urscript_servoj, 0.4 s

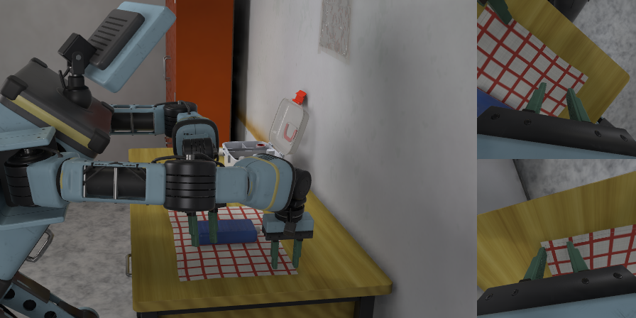R joints 132 31 -108 74 -77 75 -49, 630 -206 27, 1 7 -100, -100 0 -1, 40. L joints 127 -2 -92 91 88 -74 28, 444 -150 69, 6 -25 -97, -91 -41 5, 40. Torso joints 283. Base. Camera 286 -1403 653, 18 94 -29, 98 -17 3
servoj([2.3009, 0.5385, -1.8930, 1.2999, -1.3476, 1.3008, -0.8625]) # right
rq_move(162) # right
servoj([2.2091, -0.0375, -1.5996, 1.5804, 1.5279, -1.2925, 0.4909]) # left
rq_move(162) # left
set_torso([0.283])
set_base([0.000, 0.000, 0.0000])

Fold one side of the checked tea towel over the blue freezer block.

servoj([2.1635, -0.1080, -1.5941, 1.5425, 1.4978, -1.2347, 0.2345]) # left
